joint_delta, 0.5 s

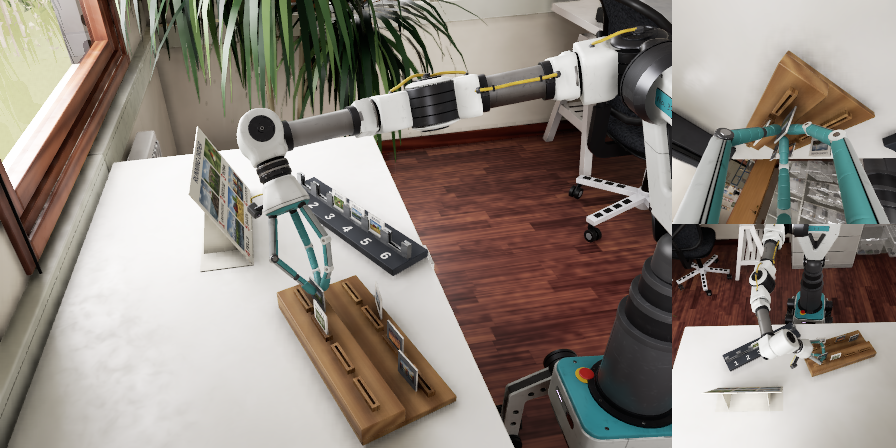R joints 88 10 -69 31 -74 95 -8, 696 62 81, -31 56 -77, -88 -48 0, 8, tips 0 -11 199, 8 4 200, -10 6 199. Torso joints 213. Camera 647 819 744, 1 -82 -57, -100 2 -5

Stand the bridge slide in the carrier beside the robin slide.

R500500500500500500500493t500500500i498498499m507496500
